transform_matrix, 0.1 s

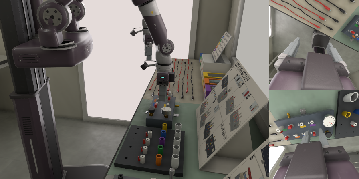R 469 -150 890, 1 1 -100, -28 -96 -1, 32. L 444 220 984, 0 0 -100, 0 -100 0, 94. Base. Camera 294 -1039 1297, 5 92 -38, 100 -6 -1
right matrix: 0.961 -0.278 0.012 0.469 -0.278 -0.961 0.006 -0.150 0.010 -0.009 -1.000 0.890; gripper: 0.032
left matrix: 1.000 0.000 -0.002 0.444 0.000 -1.000 -0.001 0.220 -0.002 0.001 -1.000 0.984; gripper: 0.094
base: 0.000 0.000 0.000

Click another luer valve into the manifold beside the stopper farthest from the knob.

right matrix: 0.960 -0.278 0.006 0.447 -0.278 -0.960 -0.001 -0.198 0.006 -0.001 -1.000 0.888
left matrix: 1.000 0.000 -0.003 0.444 0.000 -1.000 -0.001 0.220 -0.003 0.001 -1.000 0.984
